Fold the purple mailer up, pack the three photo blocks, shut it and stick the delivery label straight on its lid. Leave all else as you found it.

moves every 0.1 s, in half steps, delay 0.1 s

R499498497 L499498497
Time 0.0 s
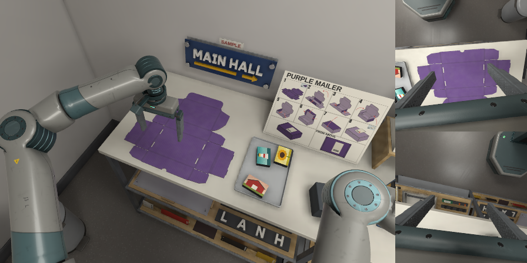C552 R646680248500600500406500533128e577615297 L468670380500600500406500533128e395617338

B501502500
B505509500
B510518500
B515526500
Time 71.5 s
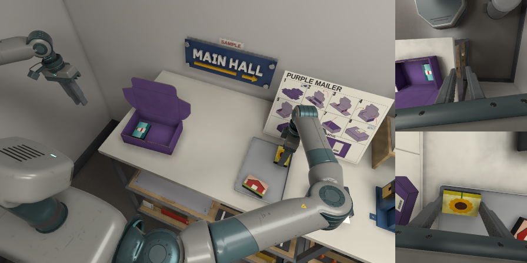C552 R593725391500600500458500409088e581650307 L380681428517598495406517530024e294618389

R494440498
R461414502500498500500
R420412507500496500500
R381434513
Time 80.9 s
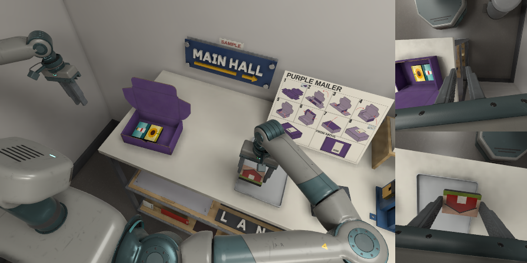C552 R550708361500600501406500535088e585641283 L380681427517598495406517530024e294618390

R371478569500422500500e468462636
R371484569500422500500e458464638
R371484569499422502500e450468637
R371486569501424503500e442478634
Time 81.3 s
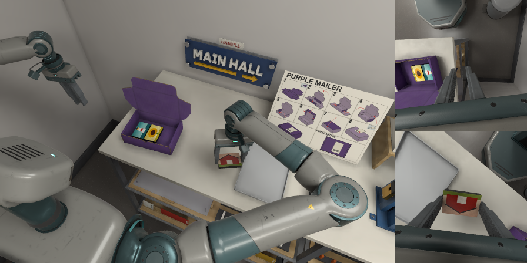C552 R528703374501600500401501486088e579634307 L380681428517598495406517530024e294618390

R371488569501424503500e436482629
R372488568502424501500e426486628
R372488568502422501500e416486624
R371488569502422501500
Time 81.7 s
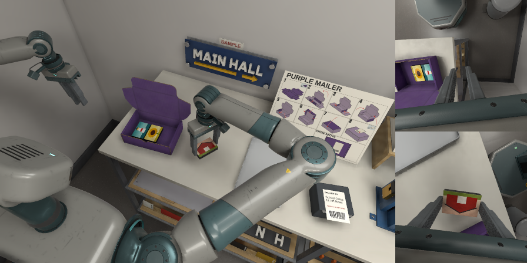C552 R504701387500600499419500441088e568630331 L380681428517598495406517530024e294618390

R371488569501424503500
R372496572501434503500
R378504574502446501500
R393526580502466501500e395518590
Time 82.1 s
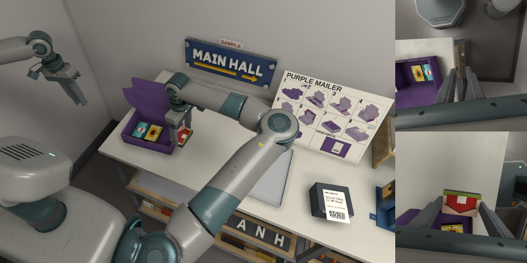C552 R481699400500600499455499410088e551629353 L380681428517598495406517530024e294617389

R413544579
R446540554
R477522525
hold
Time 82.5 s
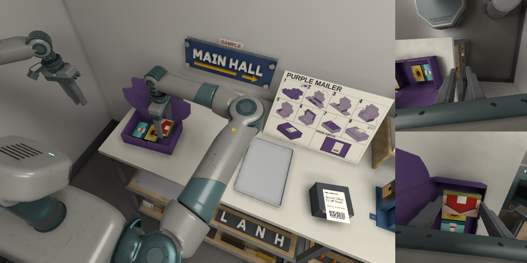C552 R463705414500600498470498405088e534633367 L379682428517598495406518530024e294618389

R505498498
hold
hold
hold
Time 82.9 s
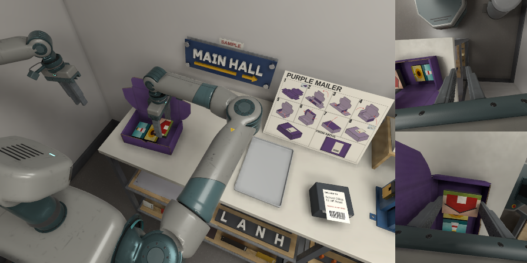C552 R463706415500600500469500405088e533633367 L380681427517598495406518530024e294617389

R503498497
hold
hold
hold
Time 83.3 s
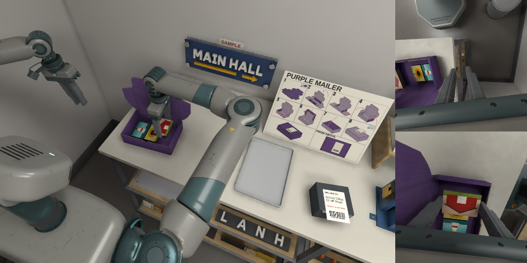C552 R463706415500600500469499405088e534633367 L380681428517598495406518530024e294618389

hold
R503526503
R503556508
R503580508
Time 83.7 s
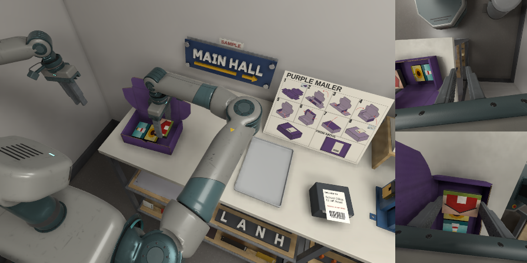C552 R463709416500600499469499405088e534634367 L380681428517598495406518530024e294618389

R502584505
R503570499e497540507
R501552496
R500526496
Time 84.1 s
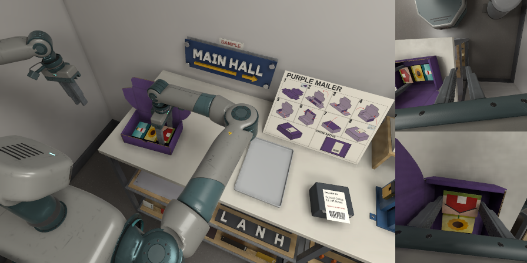C552 R464723417500600499469499405088e533643369 L380681428517598495406518530024e294617389

hold
hold
hold
R501498498500500500512
R501492498
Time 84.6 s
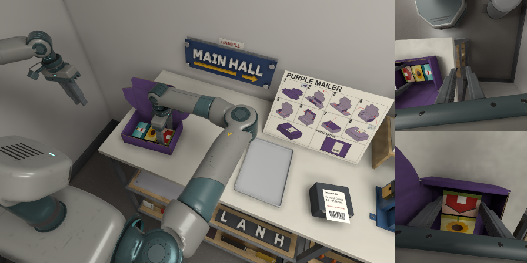C552 R464726417500600500469500405088e533645369 L380681428517598495406518530024e294617389

R501464498
R501432498
R501412496
R501406492
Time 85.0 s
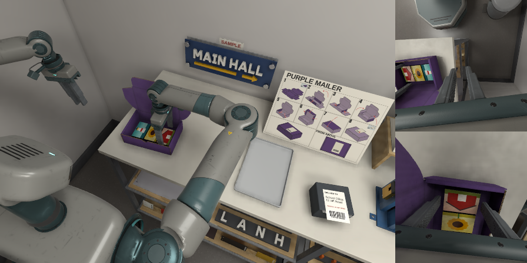C552 R464720417500600500469500405100e533642369 L380681428517598495406518530024e294617390

R495412470e503446488
R485422447e503446486
R455454439
R431484451
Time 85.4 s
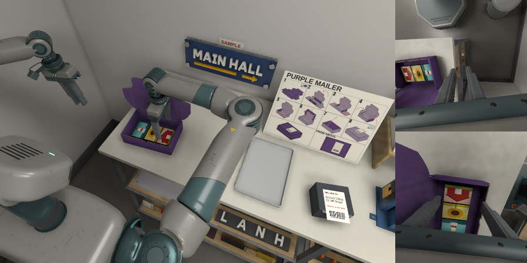C552 R462705413500600500469500405100e534632367 L380681428517598495406518530024e294617390

R440502472
R468502487
hold
hold
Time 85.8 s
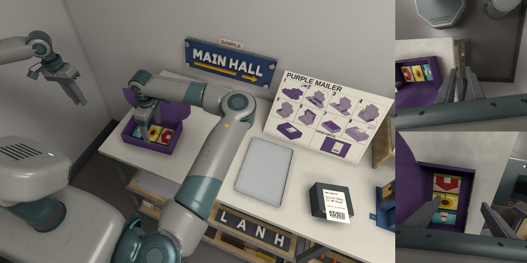C552 R452703407500600500469500405100e529630369 L379682428517598495406518530024e294617390

hold
hold
hold
B499497502
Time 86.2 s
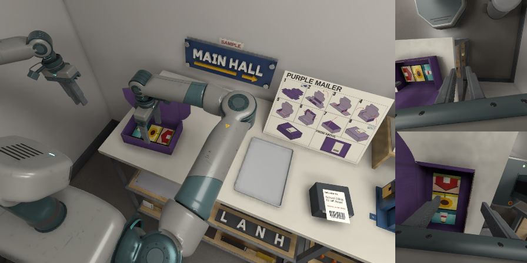C552 R453703406500600500469500405100e529630369 L380681428517598495406518530024e294617390

B498489506
B496478512
B494466519
B493455524
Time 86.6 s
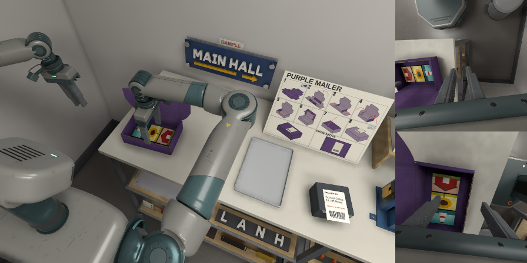C552 R454703405500600499471499404100e532630369 L380682425517598495406518528024e296617385

B492447529
B491441532
B490438534
B490437535
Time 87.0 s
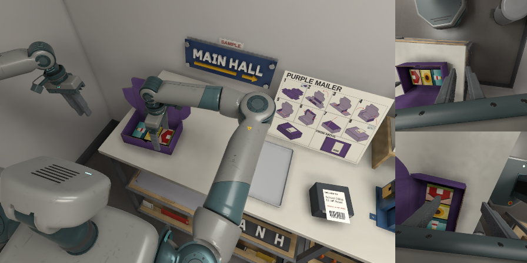C552 R464703397500600500479499402100e544630368 L389681411517598497404518520024e308617364

B490438534
B491442532
B492448529
B493456525
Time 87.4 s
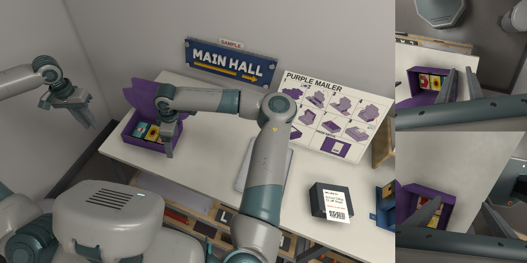C552 R476703389500600500489500401100e558630368 L400681395517598498402517510024e324617340

B494465519
B496477513
B498489506
hold
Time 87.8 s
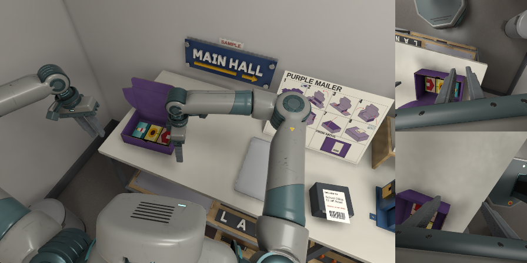C552 R484703385500600500495500400100e566630369 L408681386517598499402517504024e335617327

hold
hold
hold
hold
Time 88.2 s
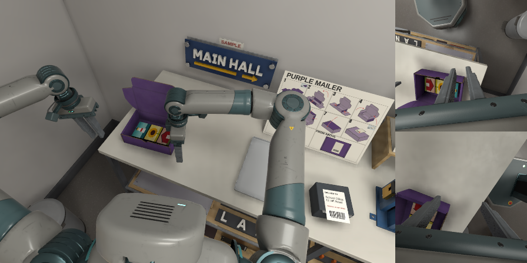C552 R483703385500600499496499400100e567630369 L407682386518598499402518504024e335617326

hold
hold
hold
R481502510505508521460 L534476533503522499476
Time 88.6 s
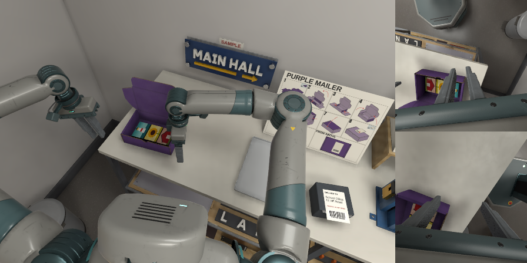C552 R484703385500600500496500400100e567630369 L408681386518598499402518504024e335617326

R461506521508516544460 L568452568507546498500
R450510529511520560460 L594434593510562497500
R448512533511522565480 L599434597510564497500e601460598
R443510531511522565500 L595434596510564496500e606466591
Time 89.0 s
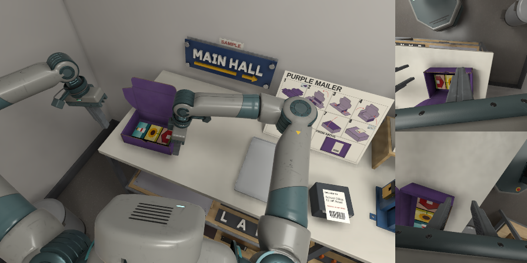C552 R478704388480598504488502401048e575637368 L416675396518598498405518526000e345612337

R439508529512522563500 L591434596510564496500e613472590
R433508534512520556500 L592432594510564496500e620482588
R435508534511516549500 L593434595510564496500e631488587
R454508525506510533500 L595436598510564496500e642494580
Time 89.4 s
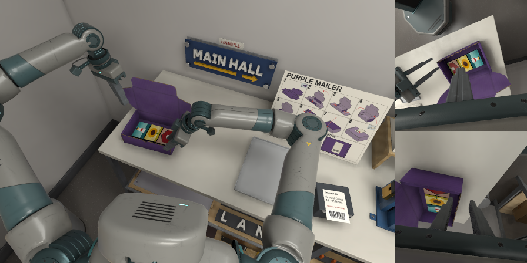C552 R467706394447583516474501404040e586652366 L433663414520598495424518563000e365607353

L593442597510560496500e655500576
R493496502 L592466593510542497500e657510571
L583492583506524500500e648520556
L556504554
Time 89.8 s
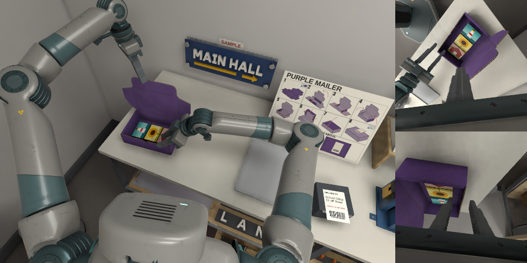C552 R461707398436574520469500405040e586660365 L451653432520598493453517586000e391606367

L525504525
hold
L494498498
hold
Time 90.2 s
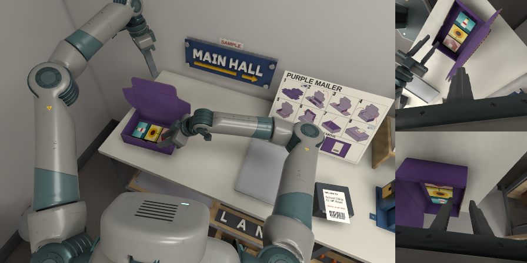C552 R461707398436574520469500405040e586660365 L458654439519598493456515589000e404608371

hold
hold
R488524502 L501506498503500508500
R476548506500498500500 L499512497506498517500
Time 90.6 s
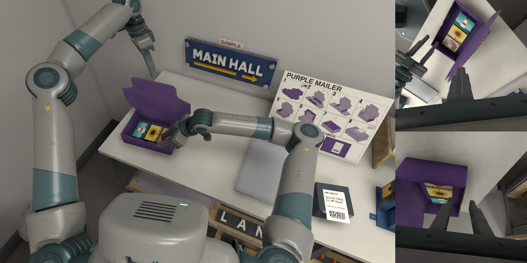C552 R461707398436574521469500405040e587660365 L458654439519598493456515589000e404608371

R468562509 L499516497508498523500
R470554510500500500482 L499518497507498524500
R480536503e478520506 L499522497506500522500
R491516501502500501468 L500524496506500517500
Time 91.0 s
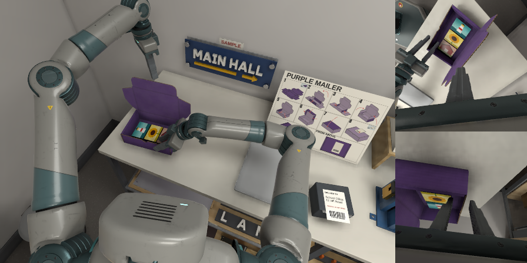C552 R456717400436574520470500404032e582666366 L457657439508600497454506588000e406606371

R499502497502500501500 L500522496
R501498498 L500518496
L497512492
L497508486
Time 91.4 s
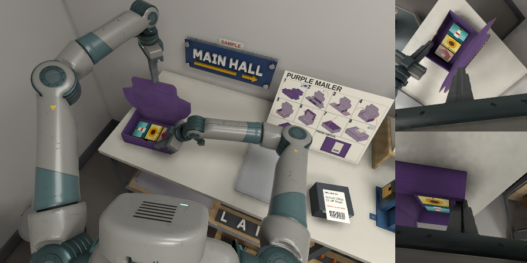C552 R455719400436574520470500405003e581667367 L457661439500600500453500589000e407606371

L494508478
L490510470
L490514466e471496493
L490516466
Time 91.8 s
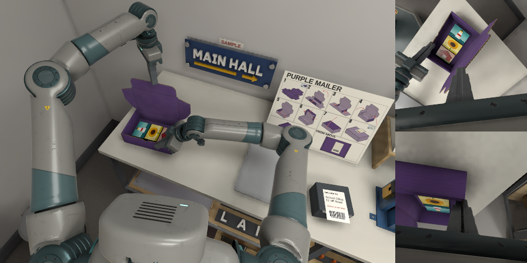C552 R455719400436574520470500404003e581667367 L456661436500600501453499588000e403605370

L491520468
L492524471
L490530466
L487538458
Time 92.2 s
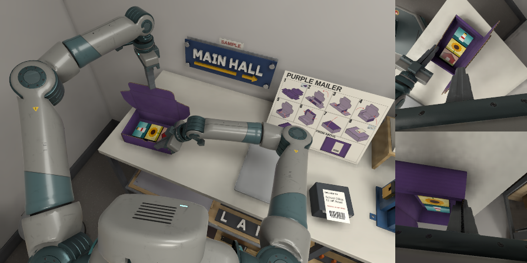C552 R455719400436574520470501404003e581667367 L455662430500600501453499588000e397603367

L487546458
L488554465
L491558475e477518499
L494556478e482516502
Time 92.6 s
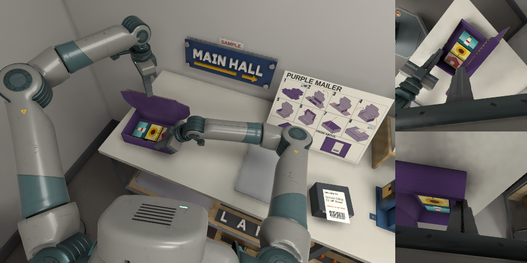C552 R455719400436574520470501405003e580667367 L452667423500600501453499588000e390604365

L495552485
L497552492
L500546500
L502536505
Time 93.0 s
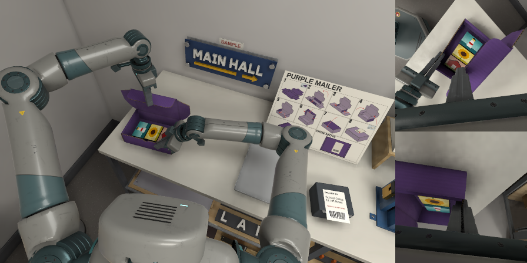C552 R455719400436574520470500404003e581667367 L452676421500600500453500589000e387607366

L500524504
L499506502
L499474497
L500440500e516476493
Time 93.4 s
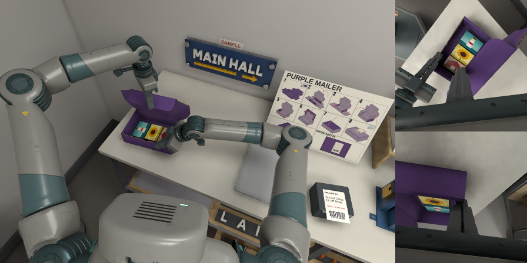C552 R455719400436574520470500404003e581667367 L452681422500600500454500589000e387610367

L505414515e534468496
L508406529e549470502
L499416530e542478504
L487434521e526484500
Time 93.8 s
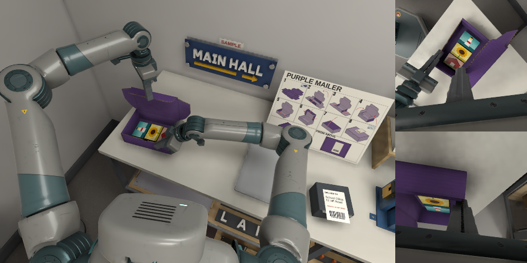C552 R455719400436574520470500405003e581667367 L452668424500600500453500588000e391604366

L484458509
hold
hold
hold
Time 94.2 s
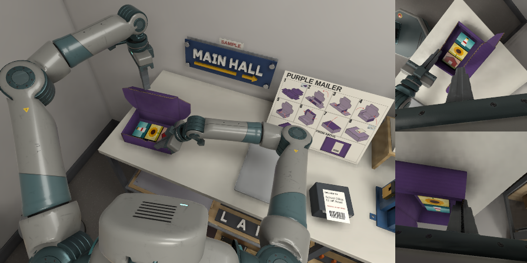C552 R455719400436574520470500405003e581667367 L450659427500600500453500589000e393602365

hold
hold
hold
L501500496
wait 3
R502496501500500500523 L463498507498518484526
R510488502 L422498517496536466500
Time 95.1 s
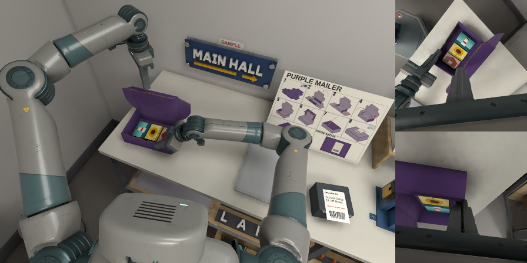C552 R455719400436574520470500405003e581667367 L450659427500600500453500588000e393602365

R529458497 L391500526496548455500e397570494
R551428490501500498500 L383504529497552454500e419572498
R576414498499500491500 L393516535500550461500e452568507
R594422512496500483500 L404532546507548473500e482564519
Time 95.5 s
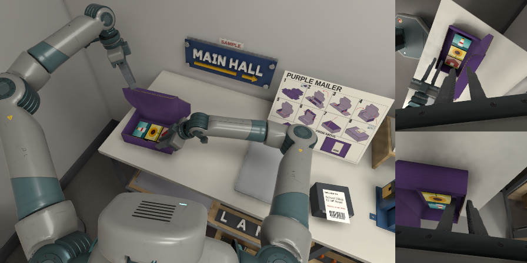C552 R459713400436574520470500405026e585662365 L434660432522597494479511597026e377612363

R605436529493500476500 L413552556512544485500e506560528
R609446539492500471500 L417564562516540493500e523556535
R609450541493500469500 L418572564517540496500e540552535
R608452543494500467500 L429574564519538497500
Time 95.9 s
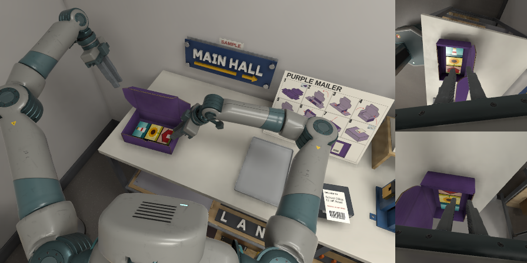C552 R477701404447583518470501405026e593649362 L417668442534594491509507599026e375623367

R606450548494500467500 L464584552515530500500
R597452560493500469500 L503588540511518500500
R563456579495500479500 L519564523506510502500
R528464593 L513530510
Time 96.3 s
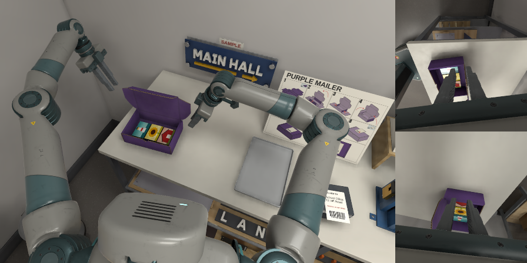C552 R496692413463592514470503405026e594639360 L409683452535594492528498596026e382632373

R505476569
R499488534501502496500
hold
hold
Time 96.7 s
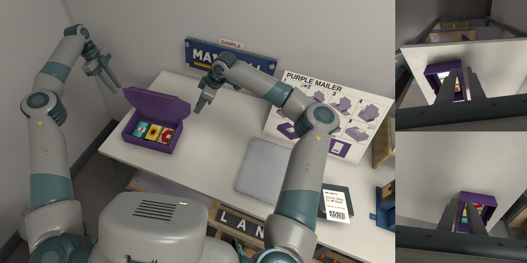C552 R499687426468594513471503404026e587636363 L410687454534594492530497595026e384634374

R503500499500500500500
hold
hold
hold
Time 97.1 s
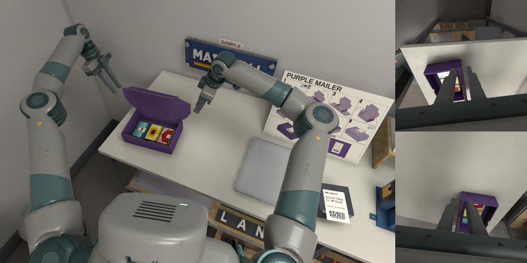C552 R500687426468594513470503405026e586636364 L410687454533594493530497595026e384634374

hold
R501496496
L503496493
hold
hold
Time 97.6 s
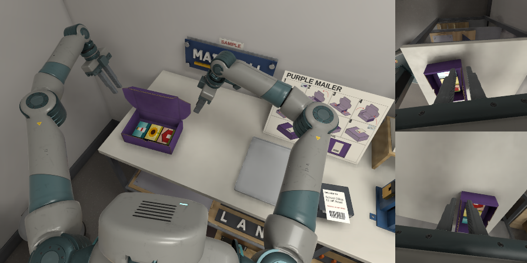C552 R499687426468594513470503405026e586636364 L410687454533594493530497595026e384634374

hold
R479498505e477496508 L524498488
R457498511e457492515 L546500482
R445498513e447496520 L554500478
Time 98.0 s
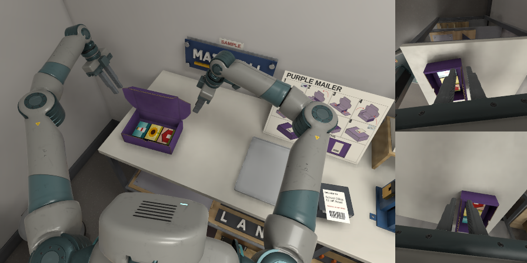C552 R498687427468594513470503405026e585635364 L413687453533594493530497595026e383634373

R453498509 L546500482
R473498504 L529498488501500498500
R489498500502504501474 L514496491501496498474
R497498492502520501500 L504496489501482498500
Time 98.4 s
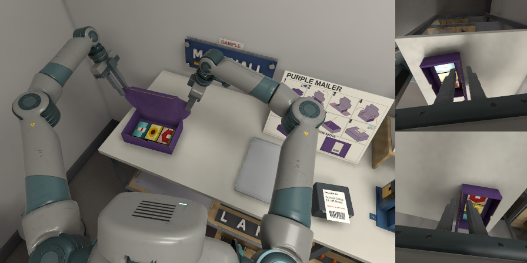C552 R490687429469594513470503405026e578634367 L419687451533594493530497595024e380633372

R497498486502538501500 L500496483501462498500e450494474
R490498477501562503500 L500498472501438498500e425478455
R483498472501580503500 L501498466499420497500e416472441
R479498472501590503500 L507498462499410497500e422472441
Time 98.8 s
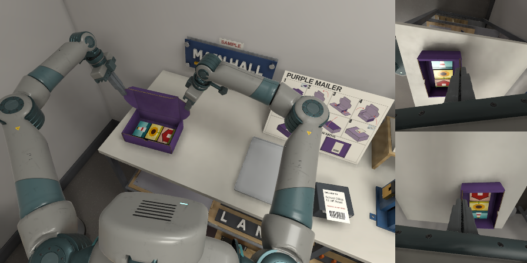C552 R489687426473594522445504416002e579632366 L419687448535594503503496600002e370632367

R475498477501592503500 L510498463497408497500e441472449
R473498481501592503500 L516498465497408497500e459468458
R472500484501592503500 L521498469497410497500e478462468
R470498488500590504500 L524498471497412497500
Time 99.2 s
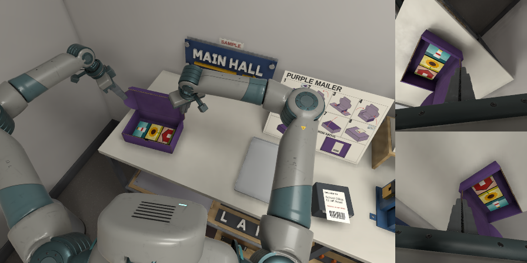C552 R484687423488593535408503460002e573624366 L421687442530593522447497585002e356626355

R469498492500588504500 L526498474497412497500
R468502494503586503500 L527500474500414494500
R469504492508584501500e394484507 L527504474505416493500e523460501
R472508484515564500500e413486502 L517508472510436491500e509472495
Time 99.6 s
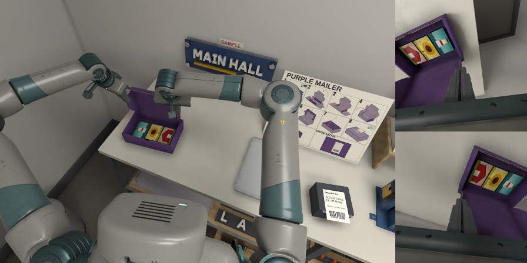C552 R478688421507592538401501515002e557619368 L425688438516592536410499544002e356618352

R480514475520536497500e442488499 L506514468516466491500
R487520467526512493500 L495520464523488492500
R490528461527502491500 L490528460525498491500
R488534459528500490500 L488534459527500491500
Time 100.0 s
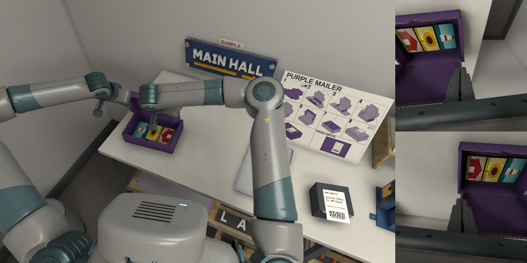C552 R474690418518585550407498537002e545616368 L426690433513585552403501523002e353615347

R490540460528500490500 L490540461527500491500
R491544462528500490500 L491546464527500491500
R492548465528500490500 L492548467528502490500
R493548469528500490500e433522501 L492550471527502491500
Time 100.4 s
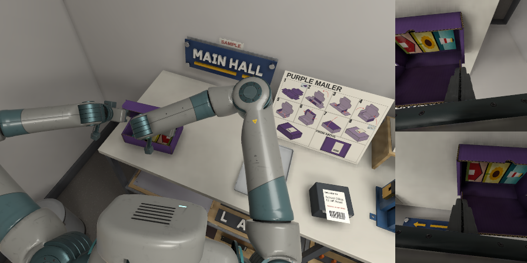C552 R472696411523571567407496536002e537615368 L424695426518570569403503523002e341626340

R493548474526500489500 L493548476525500491500
R495542479523500490500 L495544481523500492500
R496538483519500490500 L498540484517500494500
R498528488511500494500 L498530488510500497500e493532495
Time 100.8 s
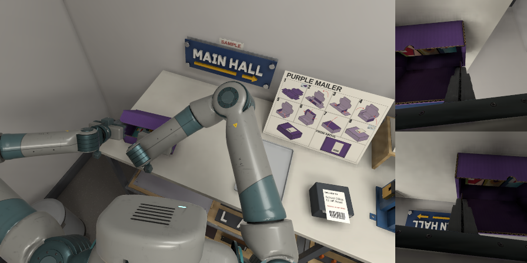C552 R471703407527555579406495535002e525619368 L423702422523554581403504524002e334641335

L498520493503500499500
hold
R501506496
hold
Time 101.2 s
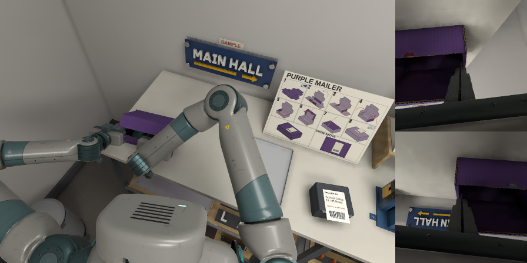C552 R471705407527550582406494534002e520622368 L423705421524549584403505525002e332646333

L501508498492500503514
L500508496
L499502497
L495500485
